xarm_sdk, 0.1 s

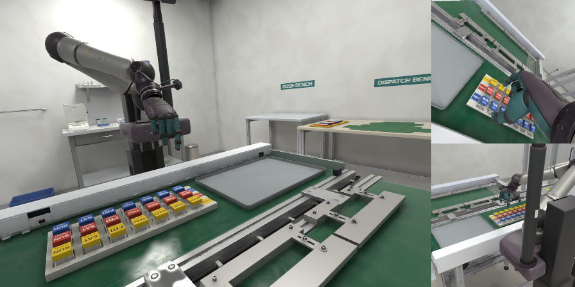R 499 -102 169, 0 0 -100, 100 0 0, 47, tips 15 4 124, 15 89 125, 6 44 74, -10 40 66, -21 39 59. Base. Camera 1067 -345 286, -80 56 -21, 59 81 -8
arm.set_servo_cartesian([498.9, -101.5, 169.3, -179.9, 0.0, 90.1])
arm.set_gripper_position(418)
arm.move_thumb(15.1, 4.3, 124.0)
arm.move_index(15.4, 89.5, 125.3)
arm.move_middle(5.9, 43.6, 73.8)
arm.move_ring(-9.8, 39.9, 66.2)
arm.move_little(-21.4, 39.0, 59.4)
base.move(0.0, 0.0, 0.0)

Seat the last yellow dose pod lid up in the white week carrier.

finish()
